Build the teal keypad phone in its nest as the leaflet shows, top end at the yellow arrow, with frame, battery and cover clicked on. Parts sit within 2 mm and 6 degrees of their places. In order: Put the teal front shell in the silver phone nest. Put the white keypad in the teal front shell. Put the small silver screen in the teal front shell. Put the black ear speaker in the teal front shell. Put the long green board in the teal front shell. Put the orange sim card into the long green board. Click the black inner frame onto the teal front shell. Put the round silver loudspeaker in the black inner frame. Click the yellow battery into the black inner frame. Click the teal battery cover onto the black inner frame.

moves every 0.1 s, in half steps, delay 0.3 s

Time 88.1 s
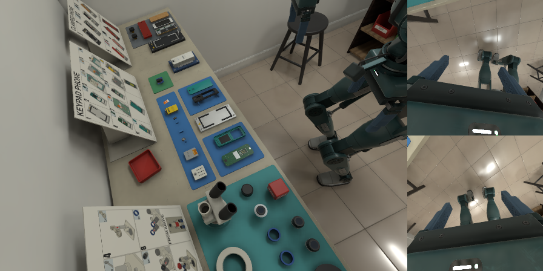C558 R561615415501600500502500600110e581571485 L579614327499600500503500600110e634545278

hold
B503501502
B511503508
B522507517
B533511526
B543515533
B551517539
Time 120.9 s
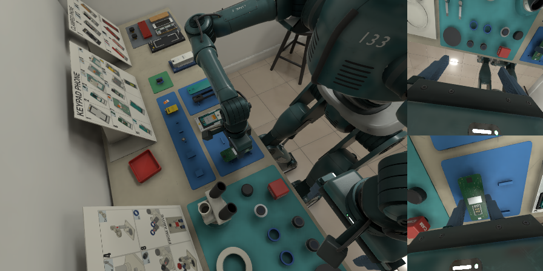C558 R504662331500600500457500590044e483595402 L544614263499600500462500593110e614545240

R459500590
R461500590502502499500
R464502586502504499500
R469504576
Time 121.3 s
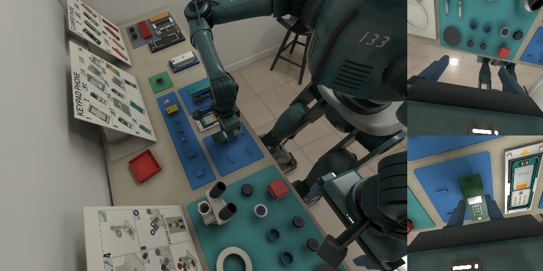C558 R496660349500600500459500591044e483593422 L544614263499600500462500593110e614545240

R477512555500502500500
R486518534
R493514516
hold
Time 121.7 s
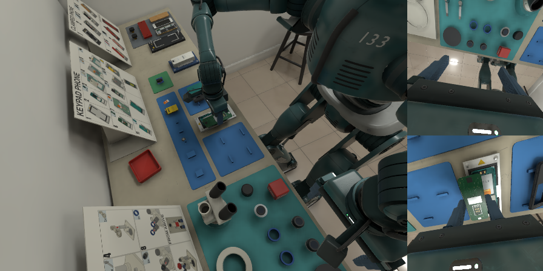C558 R489660367500600500461500592044e488592440 L544614263499600500462500593110e614545240

hold
hold
R500506500
R500510500
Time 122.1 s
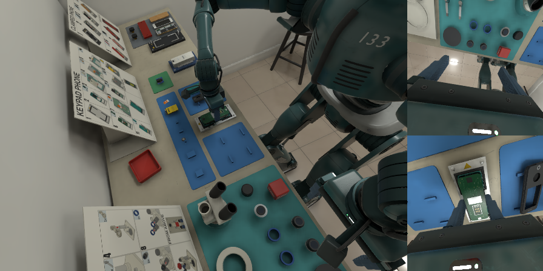C558 R487663371500600500461500592044e490593444 L544614263499600500462500593110e614545240

R500510500
R499506498
R499504498
hold
hold
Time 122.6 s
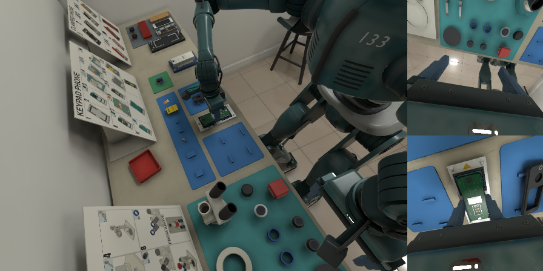C558 R487665371500600500461500592044e490593444 L544614263499600500462500593110e614545240

R500500500500500500505
hold
hold
hold
hold
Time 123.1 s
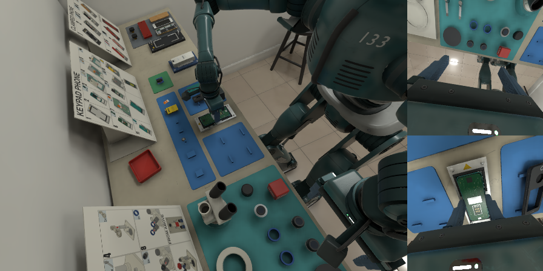C558 R487665371500600500461500592048e490594444 L544614263499600500462500593110e614545240

hold
R500492500
R497482503
R478476515500498500500
R455476532500496500493
R431486548500492500500e516480534
R414494559500490500492
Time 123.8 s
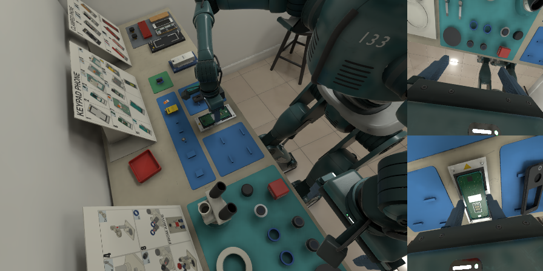C558 R487663371500600500461500592049e490593444 L544614263499600500462500593110e614545240

R408498564500488500500
R406500565500486500494
R406500565501486502500
R406500565501486502497
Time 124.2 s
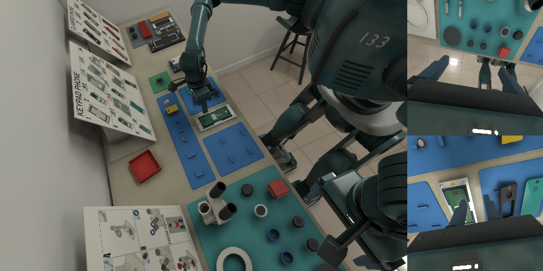C558 R473660380500600500456500590036e493589451 L544614263499600500462500593110e614545240

R409500562501486502500
R415504557502488499500
R438516543503490501500
R461526527501492502500
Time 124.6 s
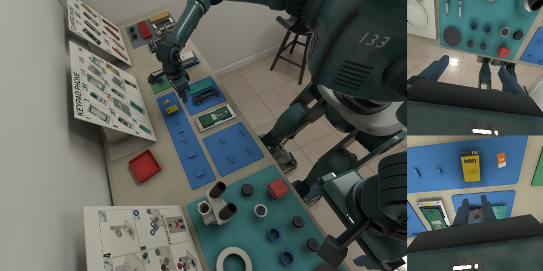C558 R453660394500600499448501585027e495589454 L544614263499600500462500593110e614545240

R483522511
hold
hold
hold
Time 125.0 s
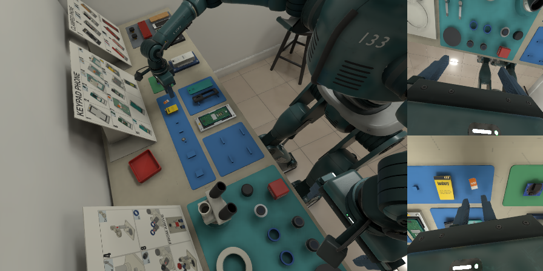C558 R439663403501600500441501581027e494591452 L544614263499600500462500593110e614545240

R500506500500500500481
R501512497
R501516497
R501518497
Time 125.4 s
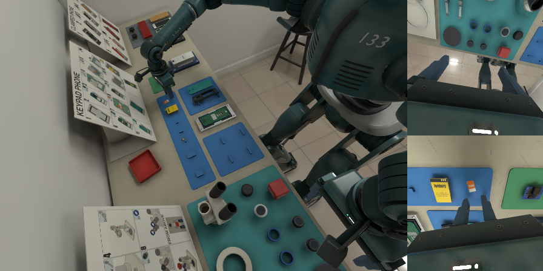C558 R439664404500600500441500581027e493591451 L544614263499600500462500593110e614545240

R500518500
R500516500
R499510498
hold
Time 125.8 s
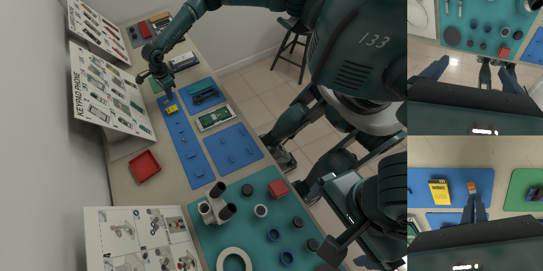C558 R439667403500600500441500581005e493593451 L544614263499600500462500593110e614545240

hold
hold
R495504493500504500500
R488504488500508500500
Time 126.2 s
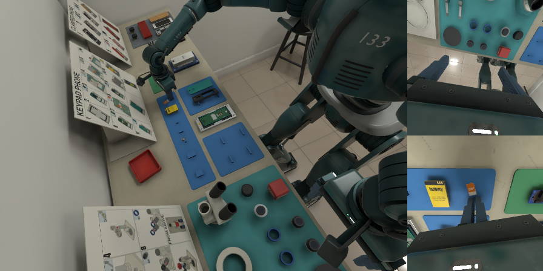C558 R439669403501600500441500581005e493593450 L544614263499600500462500593110e614545240

R481504480498520501500
R476504478498528501500
R477504481500528500500
R476504484501522502500e487498473
R480504489501512502500
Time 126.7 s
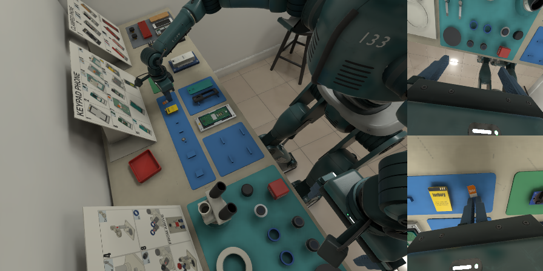C558 R437669401501600500447501585006e491594448 L544614263499600500462500593110e614545240

R484504492
hold
hold
R500504500500500500500
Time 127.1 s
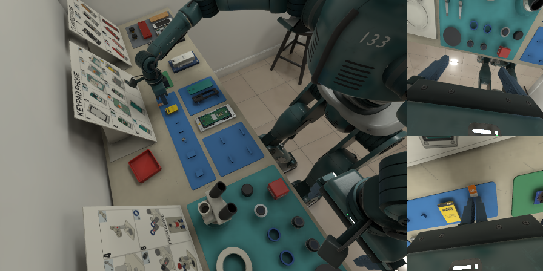C558 R433669398501600500461500592005e489594442 L544614263499600500462500593110e614545240

hold
hold
R503496501
R503488503500500500520
R498480501
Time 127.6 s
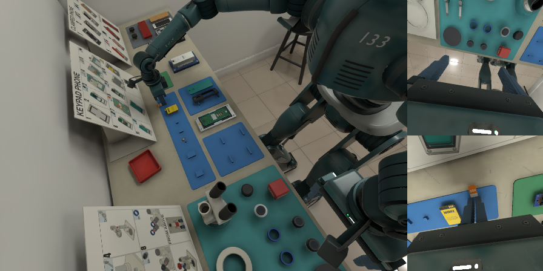C558 R431669397501600500461500592005e488594441 L544614263499600500462500593110e614545240

R490480496
R474490489
R463502485
R463506485
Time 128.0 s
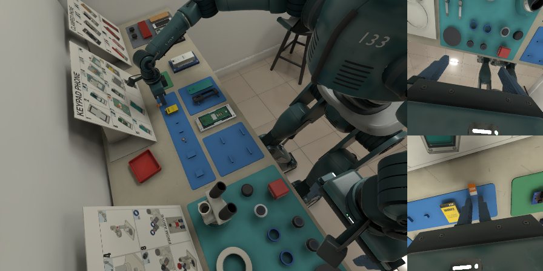C558 R431667398501600500461500592019e489593442 L544614263499600500462500593110e614545240

R471504486
R482500492
hold
hold
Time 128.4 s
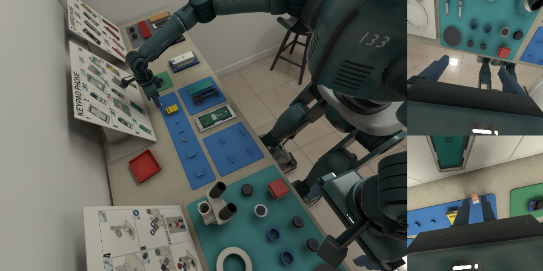C558 R425666395501600500461500592025e486594434 L544614263499600500462500593110e614545240

hold
R500510500
R500520500
R500522500
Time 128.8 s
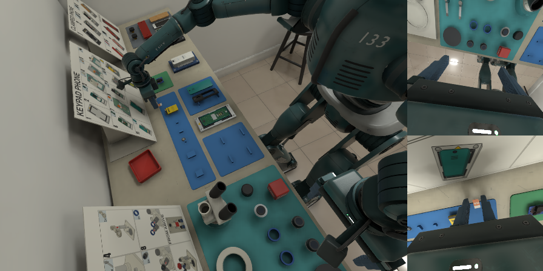C558 R423666394501600500461500592025e485594431 L544614263499600500462500593110e614545240

R498516501
hold
R500504500
hold
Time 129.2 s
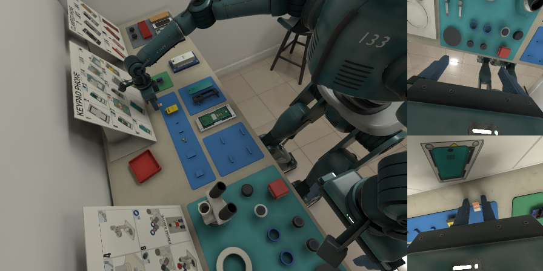C558 R423670394501600500461500592025e485596430 L544614263499600500462500593110e614545240

hold
R500502500
R500500500
R500498500
hold
hold
R500500500500500500489
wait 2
